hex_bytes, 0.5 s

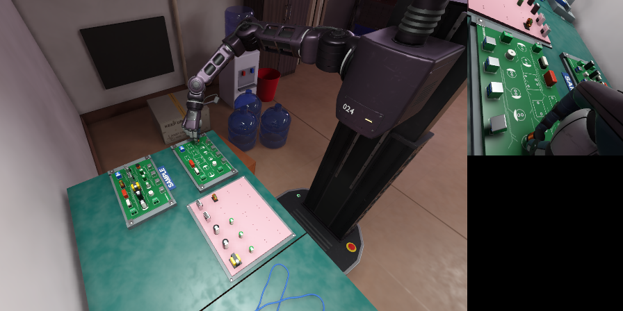R -141 608 668, -1 100 -2, -20 -2 -98, 3, tips 15 27 104, 14 48 106, 6 38 53, -9 36 47, -18 35 43. Base. Camera 640, 1 73 69, 100 -1 0

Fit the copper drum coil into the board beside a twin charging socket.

80480386F800800800FFF800800800800800800800800800800800800800800800800800800
